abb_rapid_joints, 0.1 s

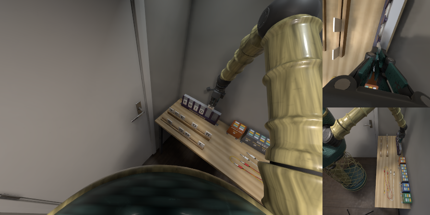R joints 119 10 -7 86 3 -32 116, 815 -387 989, 0 0 -100, 76 -65 0, 4. Torso joints 845. Base. Head 2 48. Camera 129 1 1691, 67 2 -74, 3 -100 0
MoveAbsJ [118.8,10.1,-7.1,86.1,3.0,-32.1,115.6], vmax, fine, tool0;
g_MoveTo 4.1;
Set_torso [844.8];
Set_base [0.0,0.0,0.0];
Set_head [2.0,48.0];

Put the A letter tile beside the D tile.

MoveAbsJ [117.9,10.2,-7.1,85.6,3.0,-31.5,115.5], vmax, fine, tool0;
g_MoveTo 0.0;
Set_base [0.1,0.0,0.0];
